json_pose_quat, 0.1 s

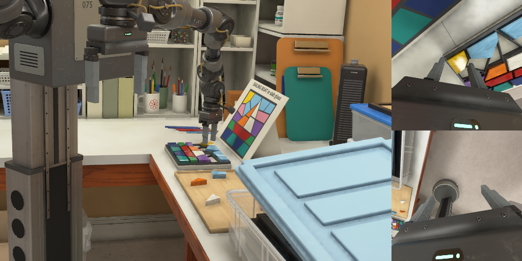R 512 -347 468, 0 0 -100, 0 -100 0, 110. L -24 757 50, -1 -2 -100, 8 -100 2, 54. Base. Camera 1233 -1107 673, -56 79 -25, 81 59 5
{"right": {"position": [0.512, -0.347, 0.468], "rotation": [0.000, 1.000, 0.000, 0.000], "gripper": 0.110}, "left": {"position": [-0.024, 0.757, 0.050], "rotation": [0.009, 0.999, 0.042, -0.004], "gripper": 0.054}, "base": [0.000, 0.000, 0.000]}

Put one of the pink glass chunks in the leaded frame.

{"right": {"position": [0.512, -0.348, 0.468]}, "left": {"position": [-0.014, 0.750, 0.068], "rotation": [0.010, 0.999, 0.046, -0.004], "gripper": 0.047}}
